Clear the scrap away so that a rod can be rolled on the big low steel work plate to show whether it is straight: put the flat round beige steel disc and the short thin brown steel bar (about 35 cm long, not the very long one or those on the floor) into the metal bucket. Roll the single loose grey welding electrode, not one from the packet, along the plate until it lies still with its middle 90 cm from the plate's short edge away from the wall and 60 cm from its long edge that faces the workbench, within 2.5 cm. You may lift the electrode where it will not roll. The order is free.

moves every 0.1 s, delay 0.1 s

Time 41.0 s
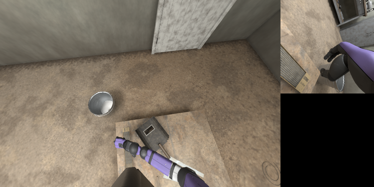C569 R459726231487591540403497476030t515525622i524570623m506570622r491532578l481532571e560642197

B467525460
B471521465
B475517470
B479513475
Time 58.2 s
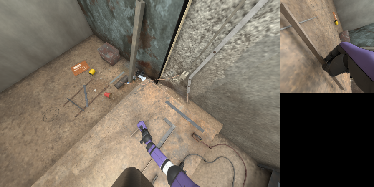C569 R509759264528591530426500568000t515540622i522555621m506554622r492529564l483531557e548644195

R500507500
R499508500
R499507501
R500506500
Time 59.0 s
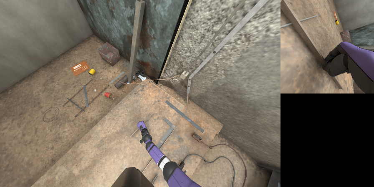C569 R509763264527591530426500568000t515540622i522555621m506554622r492529564l483531557e543645199

hold
B500503500
B500509500
B500517500
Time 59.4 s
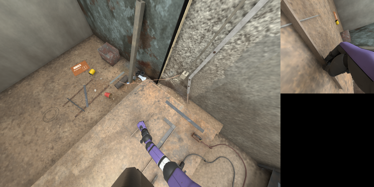C569 R509763264528591530426500568000t515540622i522555621m506554622r492529564l483531557e543645199

B500525500
B500533500
R499501498t500533480m499481488 B501540500
B501546500
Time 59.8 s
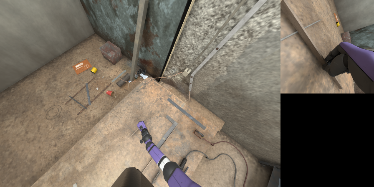C569 R509763264527591530426500568000t514540622i522555621m506554622r492529564l483531557e545645200

B501552500
R499501497 B501557499
B501562499
B501565500
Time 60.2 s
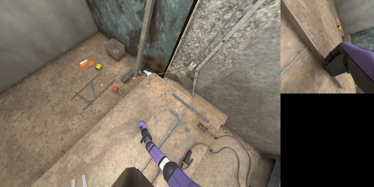C569 R509763264527591530426500568000t514540622i522555621m505554622r492529564l483531557e545645201

B501568500
B501570500
B501571500
B501571500
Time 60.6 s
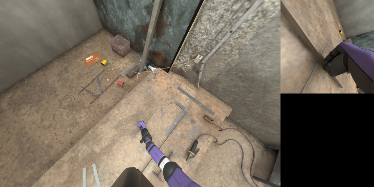C569 R509763265527591530426500568000t513539622i522554621m505554622r492529564l483531557e546645202

B501571499
B501570499
B501567500
B501564500
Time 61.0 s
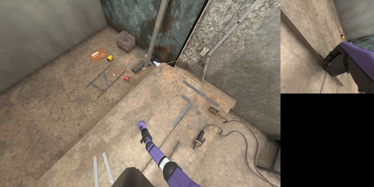C569 R509763264527591530426500568000t513539622i522554621m505554622r492529564l483531557e546645202

B500560500
B500555500
B501549500
B501544500
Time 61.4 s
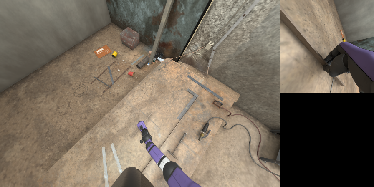C569 R509763264527591530426500568000t513539622i522554621m505554622r492529564l483531557e545645201

B500537500
B500530500
B501523499
B501515499
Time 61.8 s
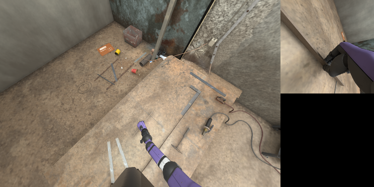C569 R509763264528591530426500568000t513539622i522554621m505554622r492529564l483531557e544645200

B500507500
hold
hold
Rt503534480m499480487
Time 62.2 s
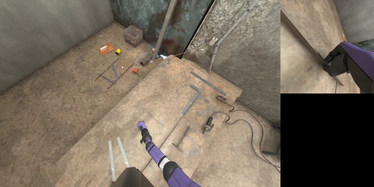C569 R509763264528591530426500568000t513539622i522554621m505554622r492529564l483531557e543645199

hold
hold
hold
hold
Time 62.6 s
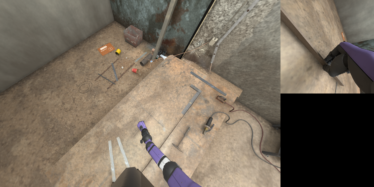C569 R509763264528591530426500568000t513539622i522554621m506554622r492529564l483531557e543645199

hold
hold
R500499500
R500496500
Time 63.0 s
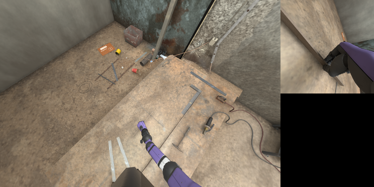C569 R509763264528591530426500568000t513539622i522554621m506554622r492529564l483531557e543645199

R500493500
R499491501
R499491501
hold
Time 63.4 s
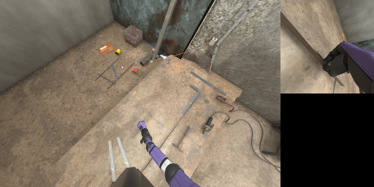C569 R509761264528591530426500568000t513539622i522554621m506554622r492529564l483531557e545645197

R500497500
Rt503534480i499489496
hold
hold
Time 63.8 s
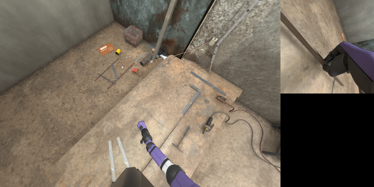C569 R509760264528591530426500568000t514539622i523554621m506554622r492529564l483531557e547645196

Ri498491497m498479487
B500497500
B500488500
B499476500
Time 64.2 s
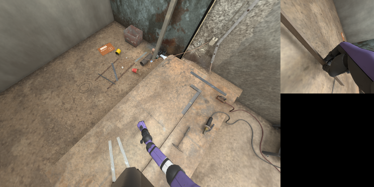C569 R509760264527591530426500568000t514539622i524554621m506554622r492529564l483531557e547645196

B499463500
B500453500
B500445500
B499439500
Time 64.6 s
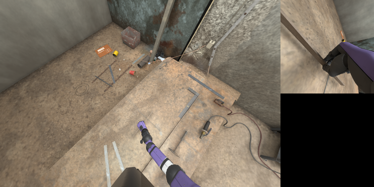C569 R509760264528591530426500568000t514539622i524554621m506554622r492529564l483531557e545645194

B499436500
B499436500
B499438500
Rt504534480 B500443500
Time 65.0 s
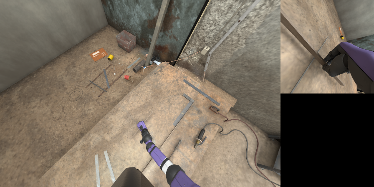C569 R509760264528591530426500568000t514539622i524554621m506554622r492529564l483531557e544645193

B500451500
B499461500
B499473500
B500485500
